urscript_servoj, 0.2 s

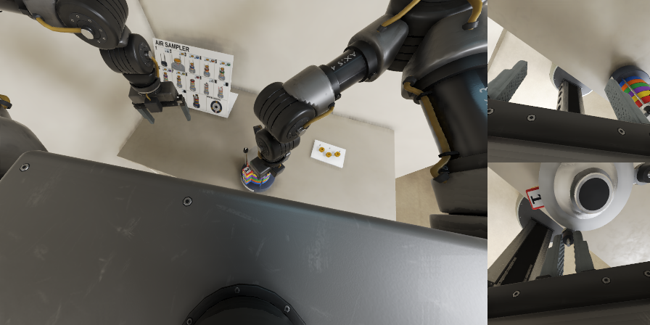R joints 99 -6 -110 129 -68 -6 -5, 304 -23 237, 0 0 -100, 73 -68 0, 15. L joints 116 49 -119 133 -72 6 7, 400 320 317, 0 0 -100, 29 -96 0, 110. Torso joints 880. Base. Camera 107 12 751, 39 8 -92, 20 -98 0
servoj([1.7294, -0.1090, -1.9253, 2.2537, -1.1815, -0.1035, -0.0815]) # right
rq_move(221) # right
servoj([2.0281, 0.8633, -2.0817, 2.3208, -1.2599, 0.1098, 0.1278]) # left
rq_move(0) # left
set_torso([0.880])
set_base([0.000, 0.000, 0.0000])

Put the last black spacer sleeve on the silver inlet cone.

servoj([1.7295, -0.1095, -1.9251, 2.2528, -1.1816, -0.1028, -0.0819]) # right
rq_move(196) # right
